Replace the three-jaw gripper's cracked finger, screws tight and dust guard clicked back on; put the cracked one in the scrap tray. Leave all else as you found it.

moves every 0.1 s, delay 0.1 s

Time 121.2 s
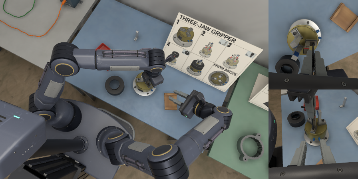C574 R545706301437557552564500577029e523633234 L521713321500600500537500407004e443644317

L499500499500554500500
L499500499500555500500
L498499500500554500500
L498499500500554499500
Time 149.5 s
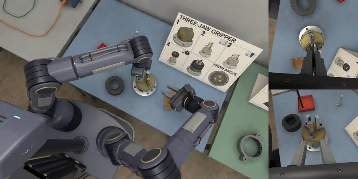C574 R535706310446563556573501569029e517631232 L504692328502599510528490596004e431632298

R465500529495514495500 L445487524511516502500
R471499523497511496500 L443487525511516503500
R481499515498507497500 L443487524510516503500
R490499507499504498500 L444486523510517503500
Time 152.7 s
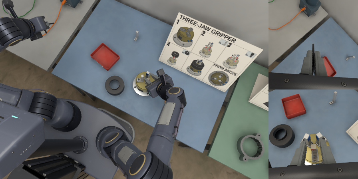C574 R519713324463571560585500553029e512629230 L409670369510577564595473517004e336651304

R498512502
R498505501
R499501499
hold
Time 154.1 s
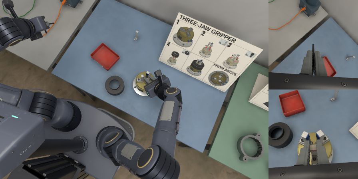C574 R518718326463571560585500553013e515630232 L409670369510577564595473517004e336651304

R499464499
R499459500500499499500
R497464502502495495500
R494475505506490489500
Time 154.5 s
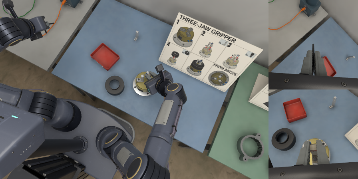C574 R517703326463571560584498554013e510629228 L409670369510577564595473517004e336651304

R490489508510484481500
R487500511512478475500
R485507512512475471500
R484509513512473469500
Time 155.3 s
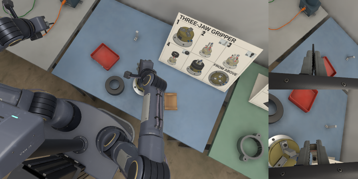C574 R506704336479575562505437578013e510629228 L409670369510577564595473517004e336651304

R485508513507472469500
R485508512506472469500
R484509512505472468500
R484508512504472468500
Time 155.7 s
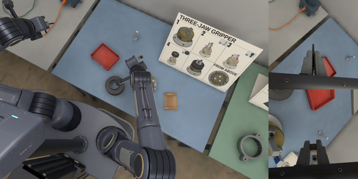C574 R499708342489577563444443560013e514629234 L409670369510577564595473517004e336651304

R485508512503472469500
R486508512502471468500
R486508512501471468500e505503528
R485508512500472469500e504504529
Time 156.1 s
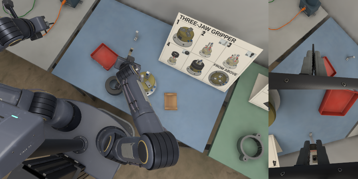C574 R492713349499578563404483520013e518630247 L409670369510577564595473517004e336651304

R485508513500471468500
R485508513499471468500
R485508512497471468500
R485508512496472469500
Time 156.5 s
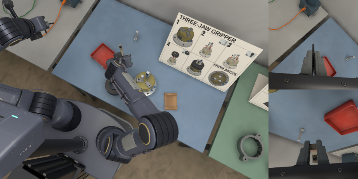C574 R486716354508577563405525482013e518632258 L409670369510577564595473517004e336651304

R485507512495472469500
R484508511494472468500
R484508511493472469500
R485508512492472470500
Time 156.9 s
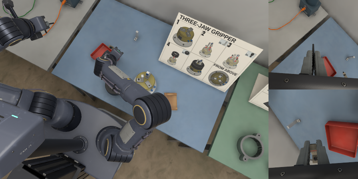C574 R478720360519576561448561440013e513635275 L409670369510577564595473517004e336651304

R485508512491472469500
R485508511490472469500
R485507511489473470500
R485507511487472469500
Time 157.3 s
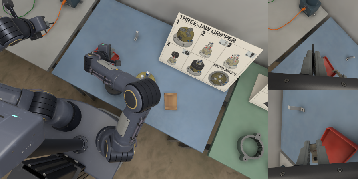C574 R472724366529575560508560421013e505640287 L409670369510577564595473517004e336651304

R485507511487473470500e482513525
R485508511486472470500
R485508512485473471500
R485507511484475472500
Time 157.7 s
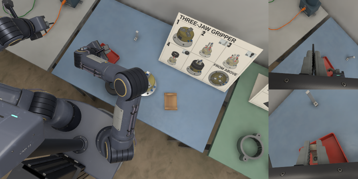C574 R465728372538573557560527425013e496645297 L409670370510577564595473517004e336651304

R488505508487480478500
R493503504492487486500
R498501501496493493500
hold
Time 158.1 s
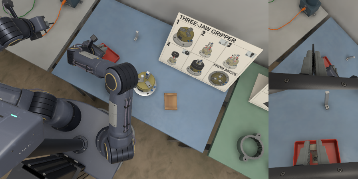C574 R461730374543571556579500438013e490648302 L409670369510577563595473517004e336651304

R500499499
hold
R500500499
R501506499
R502513500501500499500
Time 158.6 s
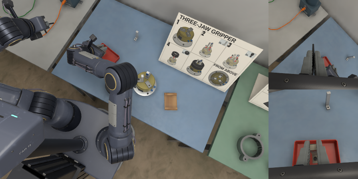C574 R461731375543571556579500439013e490649302 L409670369510577564595473517004e336651304

R502517500
R500517499
R500516499
R501514499
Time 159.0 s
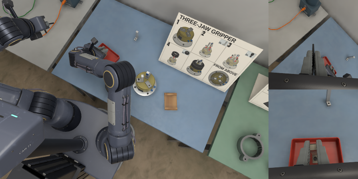C574 R462739375544570556579500439013e488652305 L409670369510577563595473517004e336651304

R501510498
R500506498500500500517
hold
R500500499
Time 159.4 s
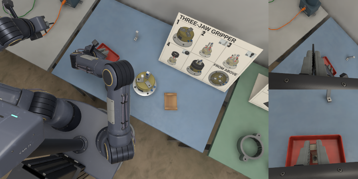C574 R462742375544570556579500439013e488653306 L409670369510577564595473517004e336651304

hold
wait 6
R501499498
hold
hold
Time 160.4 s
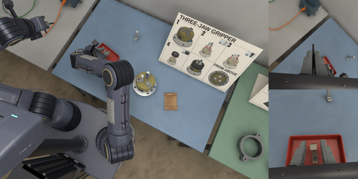C574 R462742375544570556579500439030e488653306 L409670369510577563595473517004e336651304

hold
R499488497e505496497
R500476497500500500504
R508471502500499500500
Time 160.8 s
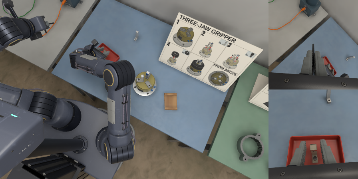C574 R462737374544570556579500439030e489651305 L409670370510577563595473517004e336651304

R518474510
R535483521500498501500
R548493531500497501500
R554499534500496500500
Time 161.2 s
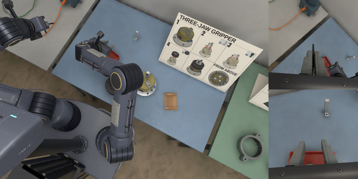C574 R475730383542571557581500441034e499649302 L409670369510577564595473517004e336651304

R555499535500496500500e531511501
R554498535500496500500e530514502
R551499533501496500500e526515503
R541499526501497500500
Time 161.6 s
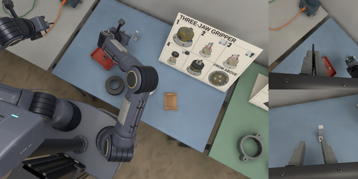C574 R498730399538571559584500446034e511655302 L409670369510577564595473517004e336651304

R526499516
R512499507500499500500
R504499501
hold
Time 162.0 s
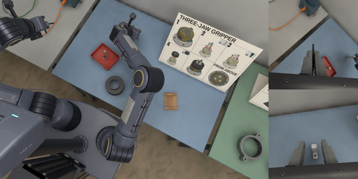C574 R505730403537571560585499447034e514657303 L409670369510577564595473517004e336651304

hold
R501508501501499500500
R503518504501498500500
R504524505
R504524505
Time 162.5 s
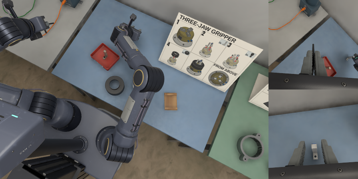C574 R506735405536571561586500449034e514660305 L409670369510577564595473517004e336651304

R503518504
R502511502
R501505500
hold
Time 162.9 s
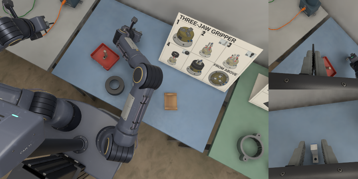C574 R507742407536571561586500449034e514663308 L409670370510577563595473517004e336651304

hold
R501499499500499500466
hold
R500499498
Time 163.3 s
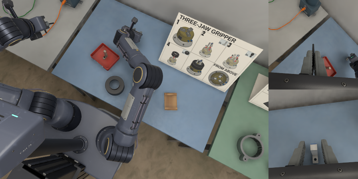C574 R507743407536571561586500450034e514664308 L409670369510577564595473517004e336651304

hold
hold
hold
hold
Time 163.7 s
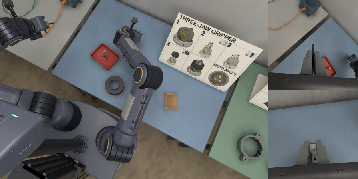C574 R507743407536571561586500450013e514664308 L409670369510577564595473517004e336651304

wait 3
R501488499500501501500
R501477498501502502500
R501472493505508509500
R501474487508515518500e512486484
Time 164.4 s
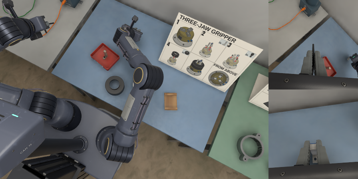C574 R507737406535571561585503447013e515660305 L409670370510577563595473517004e336651304

R503478483511521525500e515486481
R504481481512526529500e515486479
R503483480512526530500
R502483480511527531500
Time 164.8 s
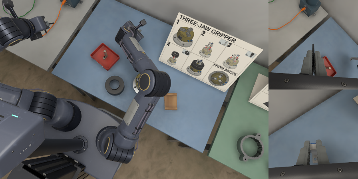C574 R508727400528573563555541427013e521653295 L409670369510577563595473517004e336651304

R503484480510528531500
R502483481509527531500
R503483480509527531500
R503483480508527531500
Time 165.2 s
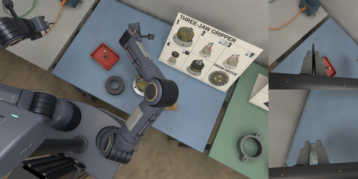C574 R509721392521574564504564424013e524648287 L409670369510577563595473517004e336651304

R502483480507528532500
R502483480505528532500
R502483480504527531500
R503483480504528532500e505492475
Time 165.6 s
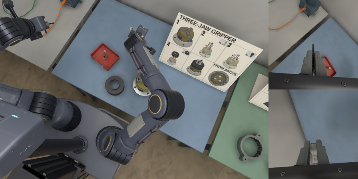C574 R510714384512575565445559442013e527643276 L409670369510577563595473517004e336651304

R502484480503529532500e504493475
R503484479501529531500
R502484478500529532500
R503486478499528532500
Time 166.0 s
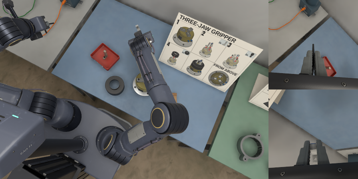C574 R511706374503577564403518483013e527638262 L409670369510577563595473517004e336651304

R503489479498528531500
R503489478498529531500
R502490477498528531500
R503492476497528531500
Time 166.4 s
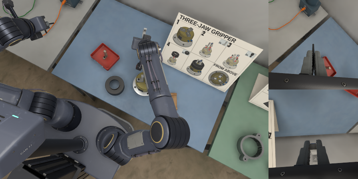C574 R512702366495577563405477521013e526636255 L409670369510577563595473517004e336651304

R503494476496528531500
R503495476496528531500
R503496475496528531500
R503498474494528531500
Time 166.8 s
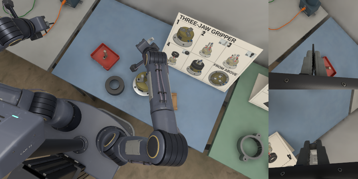C574 R514699356486576563442442557013e523633244 L409670369510577563595473517004e336651304

R503499474493528531500
R503499474492527531500
R504499473490527531500
R503499474489527531500
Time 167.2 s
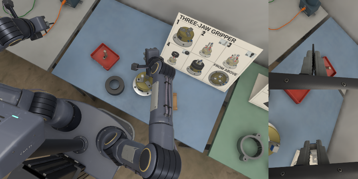C574 R515699345478574563501435576013e517631235 L409670369510577563595473517004e336651304

R503499474488527531500
R503500474488526530500
R503499474487526529500
R503499475487525528500
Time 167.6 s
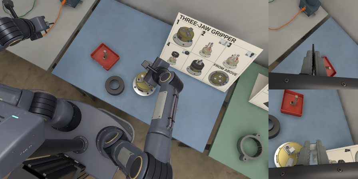C574 R517699333468572562563468570013e509629227 L409670369510577564595473517004e336651304

R503499481489520523500
R502500487493512515500
R501500493496506507500
hold
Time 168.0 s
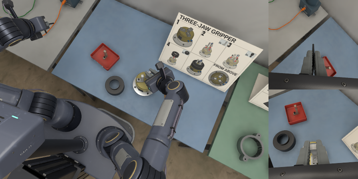C574 R518699326463570561584498554013e507628226 L409670369510577564595473517004e336651304

hold
hold
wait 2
R500500500
hold
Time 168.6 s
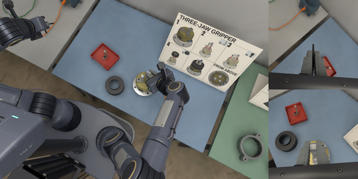C574 R518699326463571560585500553013e506628226 L409670369510577564595473517004e336651304

hold
hold
R500508499500500502500
R500516499500500503500
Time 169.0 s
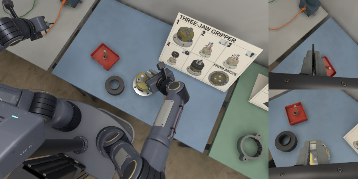C574 R518699326462570560585500553013e507628226 L409670369510577564595473517004e336651304

R501523499500500504500
R501528499500500505500
R501529499499500505500
R502525499499500505500
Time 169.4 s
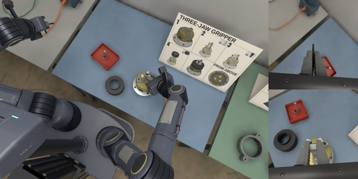C574 R518710326457568560584506553013e512629230 L409670369510577564595473517004e336651304

R502518499500501504500
R501510499500500502500
R500505499
R500504499
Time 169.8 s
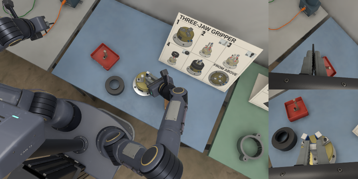C574 R519717326454566559584510553013e519631234 L409670369510577564595473517004e336651304

R500503499
R500502499
R501502499
R502501498
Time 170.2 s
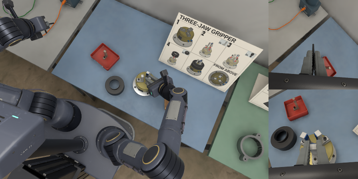C574 R519718326454566559584510553013e520632235 L409670369510577564595473517004e336651304

R503501498
hold
R501502499500500497500
R499503498501500493500
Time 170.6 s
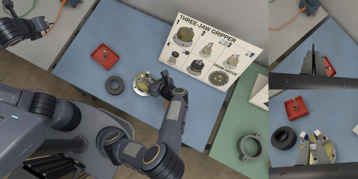C574 R519718326454566559584511553013e520632235 L409670369510577564595473517004e336651304

R498504498501501491500
R497504498501501492500
R498505499500500495500
R498505499
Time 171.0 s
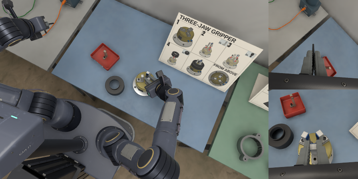C574 R518718326462570561585500553013e516630232 L409670369510577564595473517004e336651304

hold
hold
R499500499
R499496499
R499489499
